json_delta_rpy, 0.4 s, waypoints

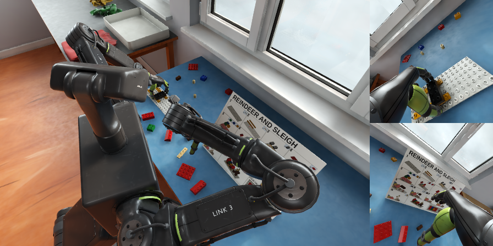R 294 12 258, 0 0 -100, 100 0 0, 96, tips 15 -12 123, 21 106 124, 4 106 125, -13 107 122, -28 104 102. L 252 583 34, 0 -2 -100, -97 -26 0, 71, tips 15 -3 124, 24 -89 125, 7 -89 125, -10 -41 62, -22 -39 56. Base. Camera 89 -373 875, 20 63 -75, 94 -33 -2

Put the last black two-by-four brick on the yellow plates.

{"right": {"position": {"x": 0.0, "y": 0.0, "z": -0.1}, "rotation": {"roll": -0.1, "pitch": 0.0, "yaw": 0.0}}, "left": {"position": {"x": -0.2, "y": 0.0, "z": 29.4}, "grip": 0.68, "thumb": {"thumb_x": 0.0, "thumb_y": -4.4, "thumb_z": 0.0}, "index": {"index_x": 0.0, "index_y": 3.8, "index_z": 0.0}, "middle": {"middle_x": 0.0, "middle_y": 3.5, "middle_z": 0.0}, "ring": {"ring_x": 0.0, "ring_y": 0.4, "ring_z": 3.3}, "little": {"little_x": 0.3, "little_y": 0.1, "little_z": 3.2}}}
